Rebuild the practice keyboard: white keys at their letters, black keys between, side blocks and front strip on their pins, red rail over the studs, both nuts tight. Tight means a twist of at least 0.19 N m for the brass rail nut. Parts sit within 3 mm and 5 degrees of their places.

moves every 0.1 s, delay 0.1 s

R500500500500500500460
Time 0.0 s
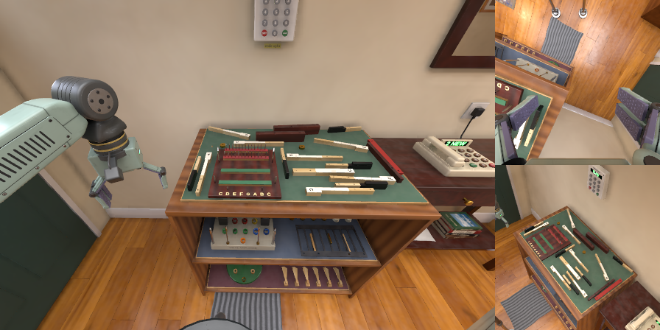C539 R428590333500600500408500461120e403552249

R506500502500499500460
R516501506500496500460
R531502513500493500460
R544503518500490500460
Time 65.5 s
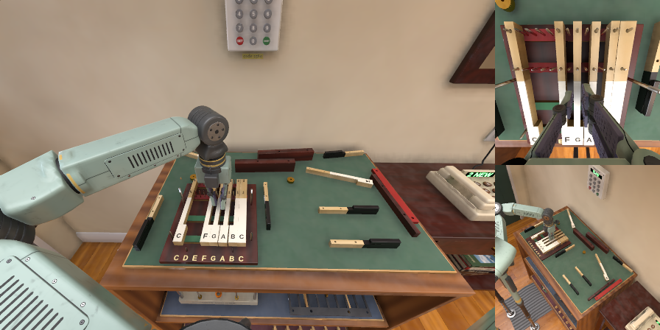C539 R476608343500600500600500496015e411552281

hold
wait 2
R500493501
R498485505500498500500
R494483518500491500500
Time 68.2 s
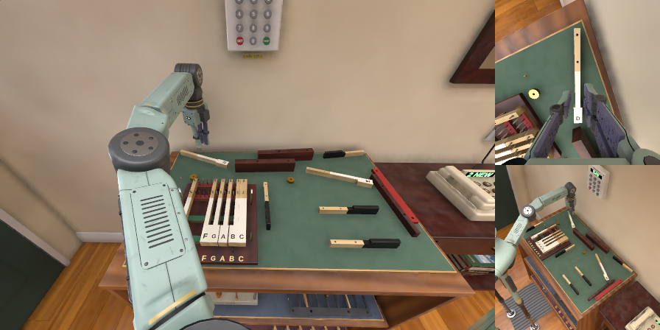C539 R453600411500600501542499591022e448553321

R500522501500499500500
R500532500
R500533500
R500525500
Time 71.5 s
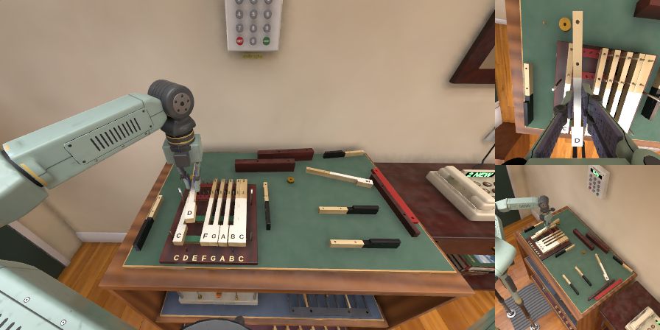C539 R458596346500600502600500506012e410547273

R502511488499506500500
R501508497499502500500
R500504499
hold
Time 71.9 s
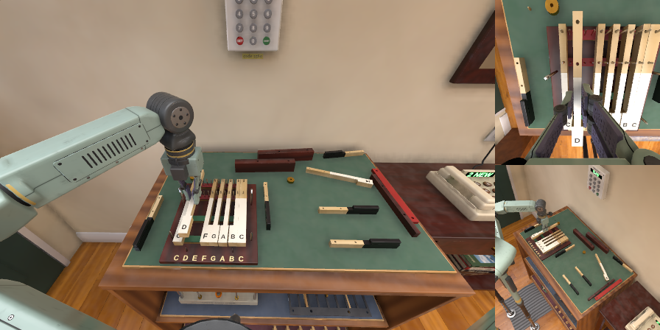C539 R459600341500600500600500497012e407550268

R500501500
hold
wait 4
R500501501
R500502501499499500500
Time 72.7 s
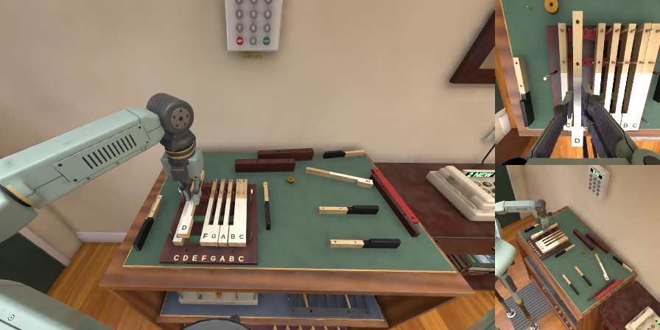C539 R459601341500600501600500497012e407550268

R500503501
R501505500
R501507500
R500508500
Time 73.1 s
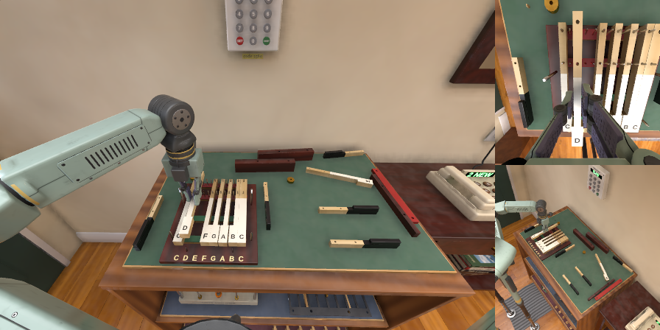C539 R459602341500600500600500498012e407551269

R500509500
R500510500
R500510500
R500510500
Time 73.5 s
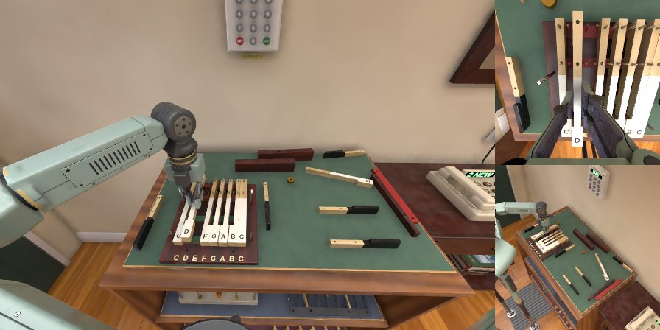C539 R459606341500600500600500498012e406553269

R499508500500501499500
R499506500
R499504500
R500503500
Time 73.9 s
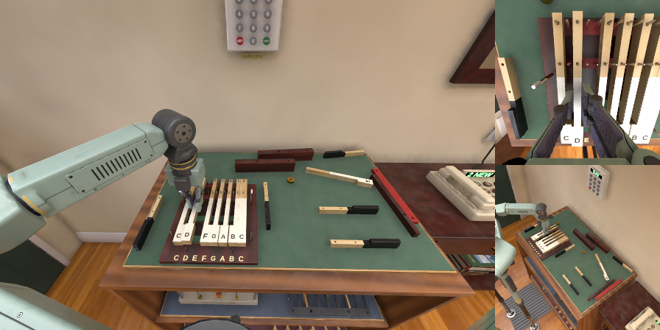C539 R459609341501600500600499497012e406554268

hold
hold
R500500500
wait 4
R500501500
hold
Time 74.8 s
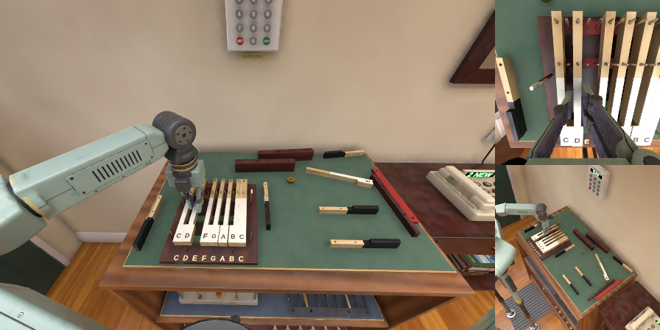C539 R459610341501600500600499497012e406555268

hold
hold
R500500500500500500514
R500500500500500500503
hold
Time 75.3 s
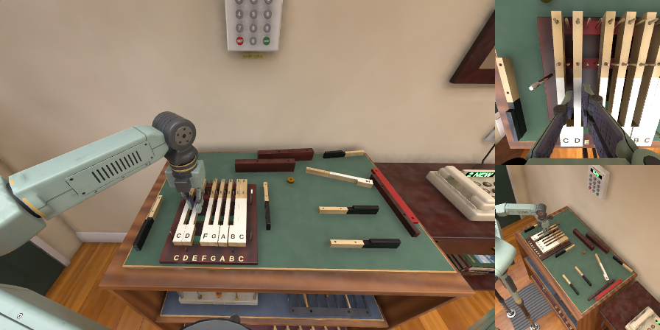C539 R459610341501600500600499497016e406555268

hold
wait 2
R500491500
R501481500
R508478502500498500500
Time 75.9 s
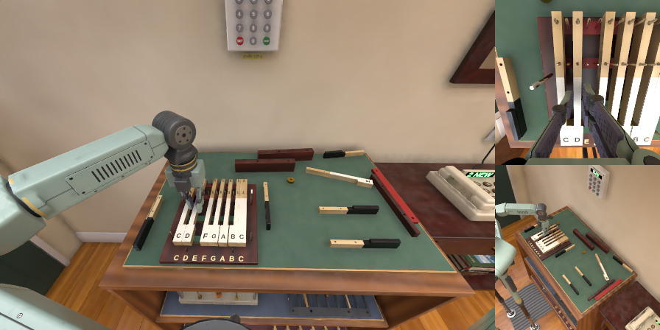C539 R459608341501600500600499497016e406553268

R518479506500495500507e508489515
R533481512500490500500
R547484517500486500500
R555487519499484500500e526484544
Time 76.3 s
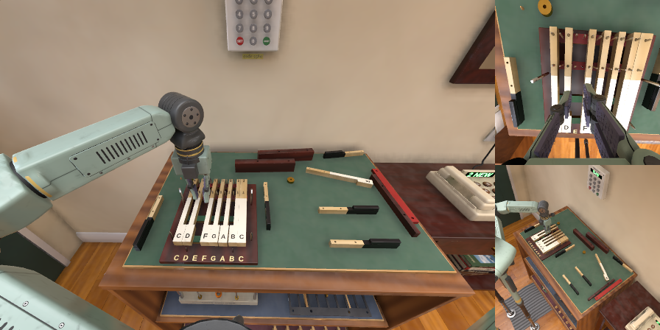C539 R467600344501600500600499505022e410548274

R555490519499484500500e527497548
R555492519500484500500e530496545
R557493520501483500500e534498545
R557494519501483500500e537501544
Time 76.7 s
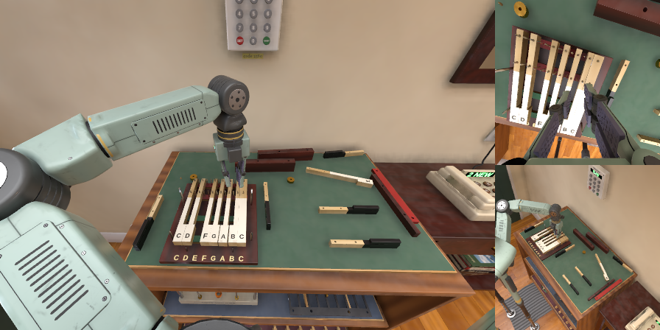C539 R494594353500600499595500532023e426543299

R557496519500483499500e540498539
R557497520500484499500e544493534
R556497520501484500500e545504535
R556498519501484500500e548508534
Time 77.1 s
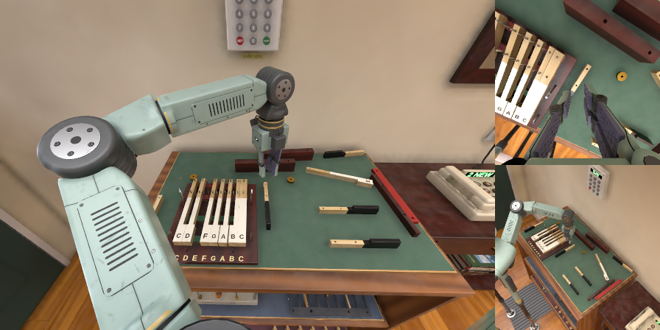C539 R519592361500600499584500555023e446543316

R556499519501483500500e551502527
R557500520501483500500
R556500520501484500500
R556502520501484500500
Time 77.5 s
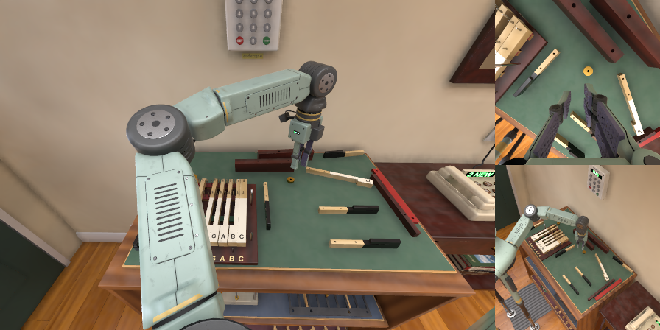C539 R544592370500600499567501574023e470544326

R555503520501484500500
R555505520501483499500
R555507520501483499500
R549511518501486500500
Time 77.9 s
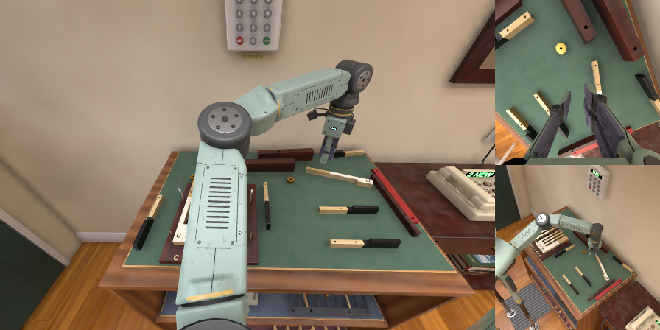C539 R569593378500600499547501588023e498547329

R538514514502489500500
R522516509502493499500
R508516505
R501510503501499500500
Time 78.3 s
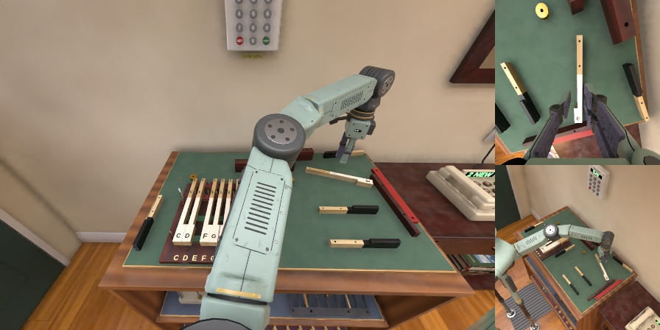C539 R582599382500600499534501594023e512552328

hold
R499501501
hold
hold
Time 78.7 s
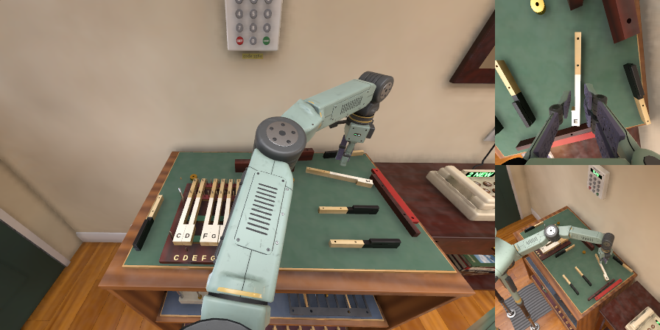C539 R583601383499600500533500594023e512552328

R500500500
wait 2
R500510500
R500521500
R500530500
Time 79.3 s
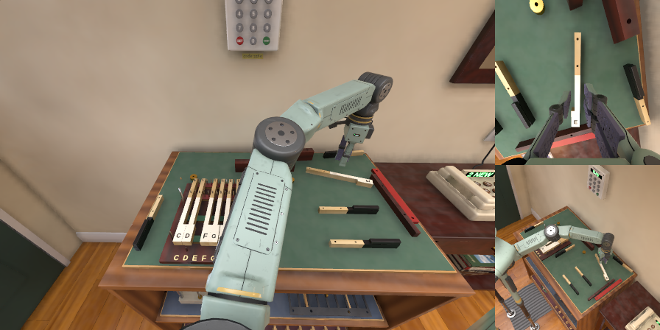C539 R583604383500600500533500594023e511554329

R500531500
R500525500500500499500
R500515500
R500506500
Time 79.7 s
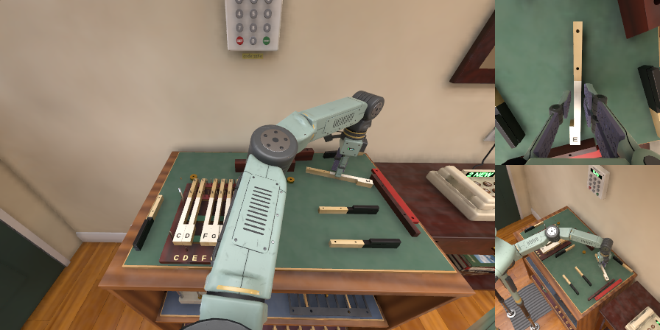C539 R583615383500600500533500594023e509558330

hold
hold
R500500500500500500477
hold
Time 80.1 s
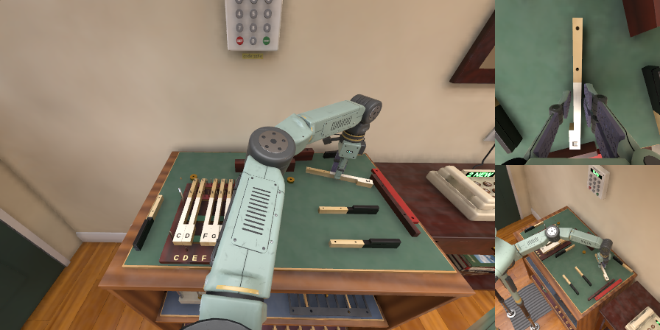C539 R583616383500600500533500594021e509559331

hold
hold
hold
hold
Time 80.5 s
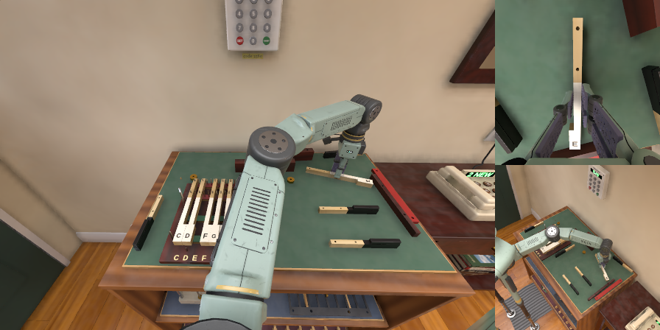C539 R583616383500600500533500594012e509559331

hold
hold
R500489500
R499478499500501500500
R493471497500502500500
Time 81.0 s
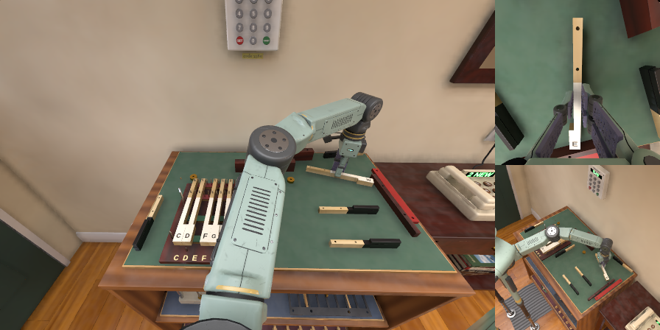C539 R583613383500600500533500594012e509558330

R484471494500505500500
R468472489500510500500
R453477484499514500500
R444481481499517500500
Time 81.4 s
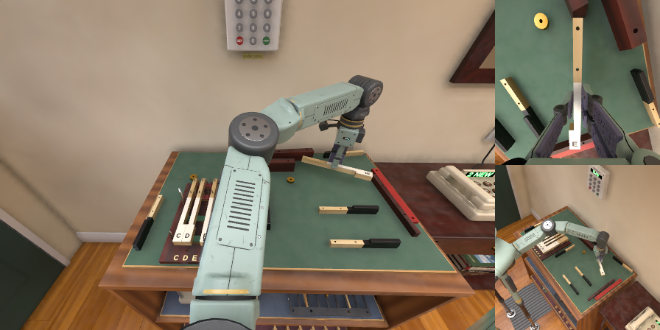C539 R569600378500600501547499588012e493548330

R442484480499518500500
R441487479499518501500e439493488
R440490479498518501500
R440492479498519500500
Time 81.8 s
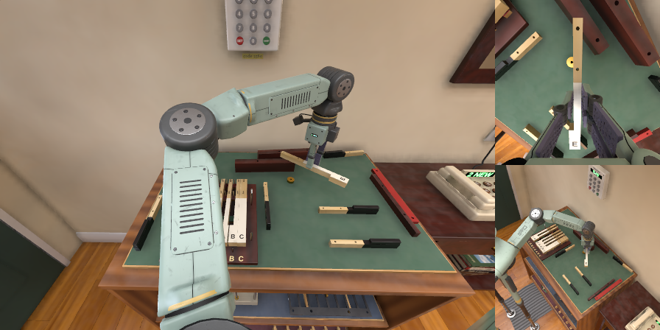C539 R544594369501600501568499573012e466544325

R439493479499519500500
R440494479499519500500
R440495479498519501500
R439496479499519501500e451510469
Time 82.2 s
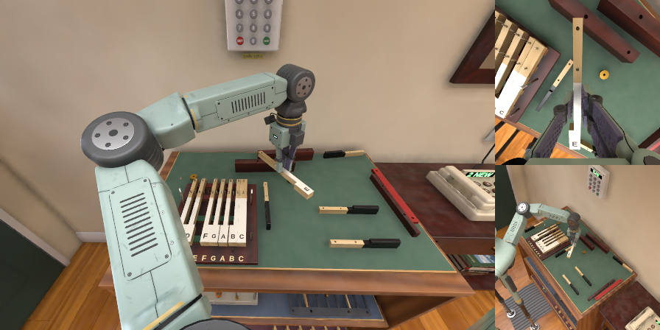C539 R518592361501600501586499551012e441544313

R439498479499519500500e453514467
R439500479499519500500e455516464
R440501479499518500500e460516462
R439504479499518501500e463507454
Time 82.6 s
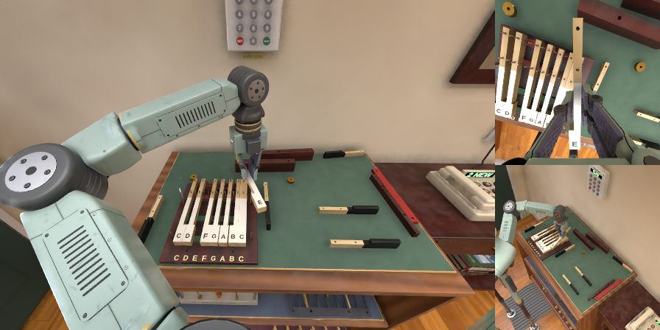C539 R492591352501600501597499525012e422551297

R440507479499518501500e467505451
R447512482499517500500e474502453
R456516485500514500500e481501459
R472517491500508500500e488504474
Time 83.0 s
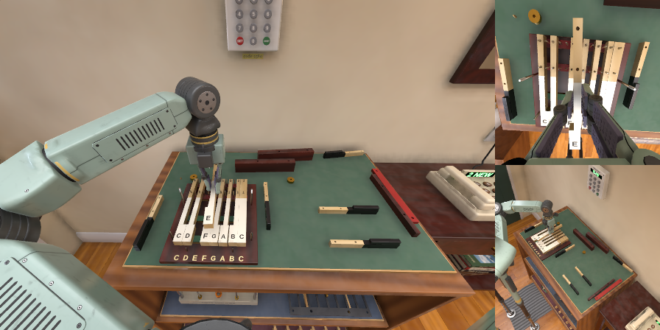C539 R471595345501600500600499503012e411552282

R488515496500504500500
R497511499
R500505500
R500501500
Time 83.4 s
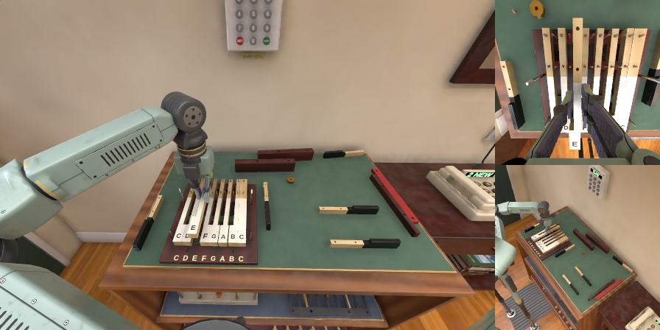C539 R466601343501600500600499497012e408555275

hold
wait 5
R500501500500500501500
R500502500
R501504500
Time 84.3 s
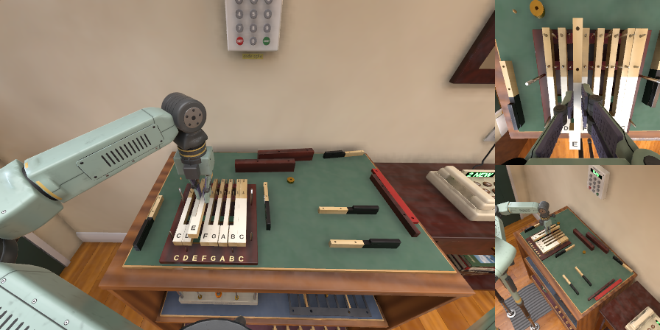C539 R466601343500600500600500497012e408555275

R500505500
R500506500
R500508500
R500509500
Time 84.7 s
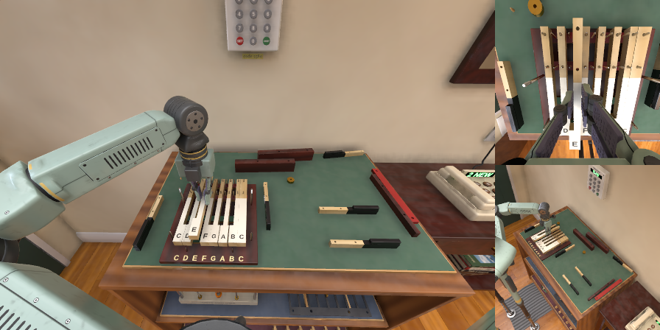C539 R466604343500600500600500497012e408556275

R500509500
R500506500
hold
hold
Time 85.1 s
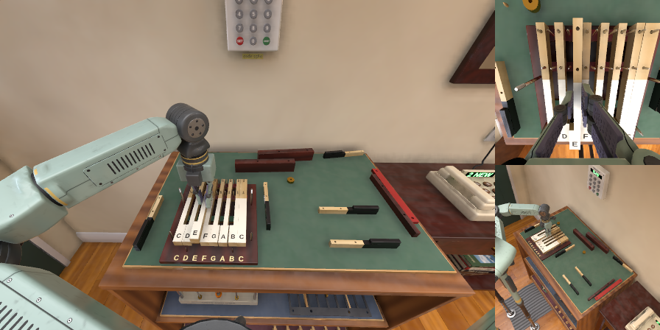C539 R466607343500600500600500497012e407557275

hold
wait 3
R500504500
R500508500
R500506500
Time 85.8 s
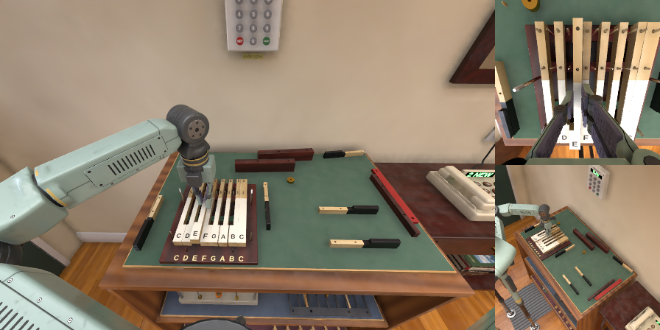C539 R466608343500600500600500497012e407558275

R500502500
hold
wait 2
R500500500501500500514
R500500500501500500507
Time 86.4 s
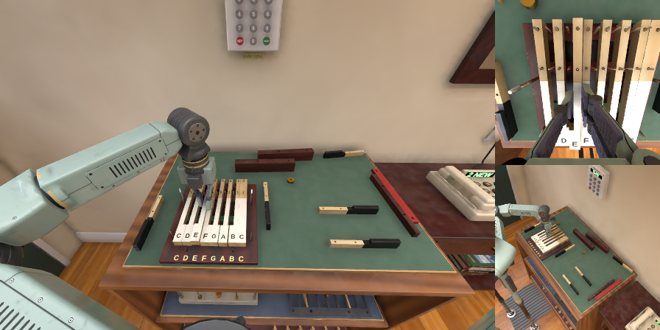C539 R466609343500600500600500497012e407558275

R500500500500500500500
hold
hold
hold
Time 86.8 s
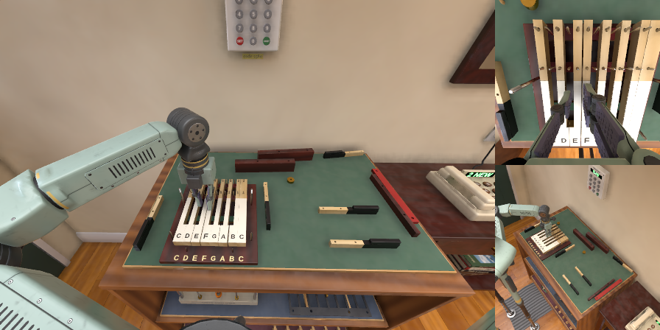C539 R466609343500600501600500497019e407558275

R501492500
R505483500
R519477499
R535476499
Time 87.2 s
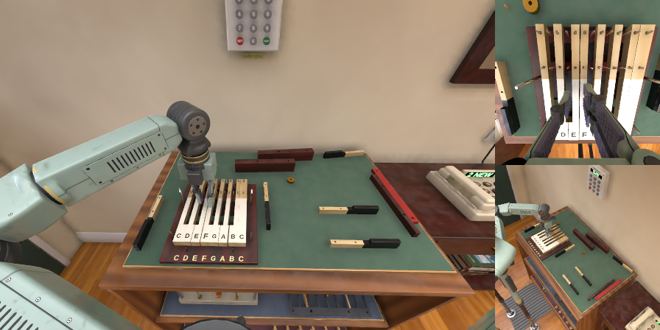C539 R470603343500600501600500497020e409554277

R549479499
R557483499
R562487499499500500500
R562492499
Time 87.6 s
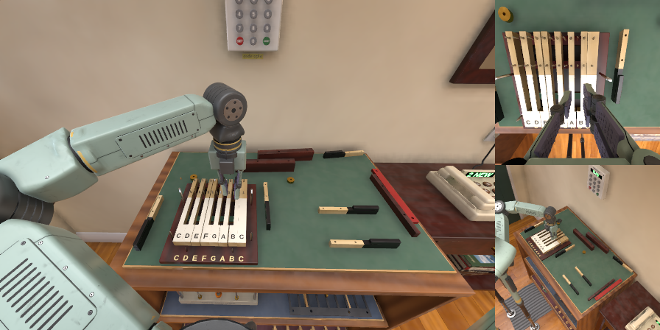C539 R493595342500600500600500497020e420545291

R554499499e530491534
R546504499e526504533
R528510500500499499500e514518526
R512514500e503519514
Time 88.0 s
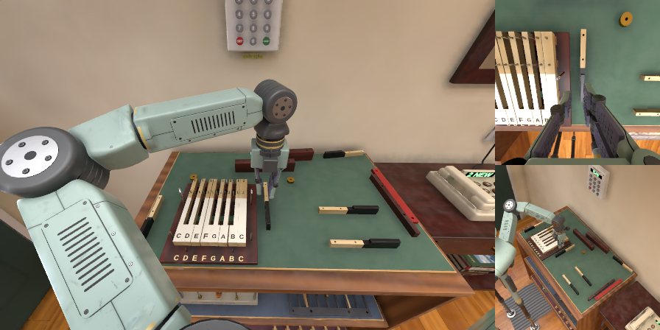C539 R512595341499600500600501497020e430543302

R502510500
R500504500
hold
hold
hold
